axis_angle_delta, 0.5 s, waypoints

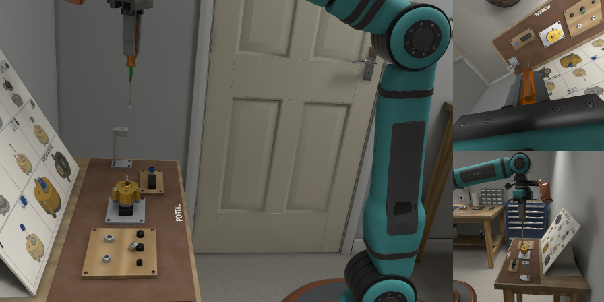R 664 -111 289, 0 0 -100, 34 94 0, 19. Camera 691 760 433, -24 -90 -36, -97 22 11

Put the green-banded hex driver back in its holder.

position: 1.1 -9.5 -1.0; rotation: -0.01 0.00 1.00 45.1; gripper: 0.0
